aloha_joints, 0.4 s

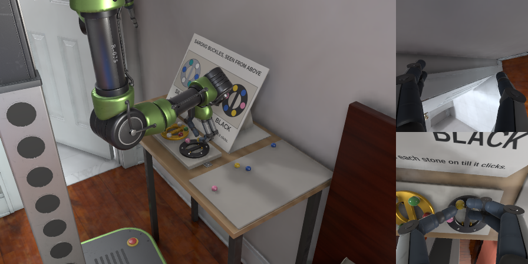R joints -19 -6 100 40 -92 93, 384 -44 38, 0 0 -100, 30 -96 0, 16, tips 0 -17 129, 12 15 131, -12 16 131. L joints 57 28 89 9 -107 12, 452 762 259, 41 63 -66, -16 -66 -73, 126, tips 0 75 145, 12 -74 147, -12 -74 147. Torso joints 694. Base. Camera -102 -991 749, 38 75 -54, 89 -45 -1
[0.997, 0.484, 1.548, 0.159, -1.863, 0.215, 1.00, 0.000, 0.075, 0.145, 0.012, -0.074, 0.147, -0.012, -0.074, 0.147, -0.326, -0.111, 1.743, 0.694, -1.598, 1.627, 0.12, 0.000, -0.017, 0.129, 0.012, 0.015, 0.131, -0.012, 0.016, 0.131, 0.694, 0.000, 0.000, 0.000]

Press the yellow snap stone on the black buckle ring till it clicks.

[0.997, 0.484, 1.547, 0.159, -1.863, 0.215, 1.00, 0.000, 0.075, 0.145, 0.012, -0.074, 0.147, -0.012, -0.074, 0.147, -0.295, -0.111, 1.733, 0.694, -1.611, 1.598, 0.12, 0.000, -0.017, 0.129, 0.012, 0.015, 0.130, -0.012, 0.016, 0.131, 0.694, 0.000, 0.000, 0.000]
